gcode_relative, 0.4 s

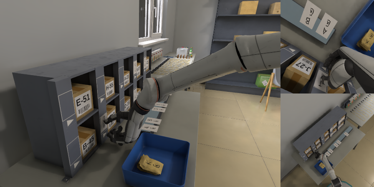R 794 -66 78, 93 16 -33, -33 -2 -94, 36, tips 22 36 177, 34 93 178, 9 93 178, -14 57 93, -30 55 85. Base. Camera 357 410 485, 48 -80 -36, -85 -52 1

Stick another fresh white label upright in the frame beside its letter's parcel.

G91 G1 X-12.3 Y-1.1 Z2.6 A-0.9 B6.6 C0.0 S46.1
M100 (thumb) -0.7 3.1 0.6
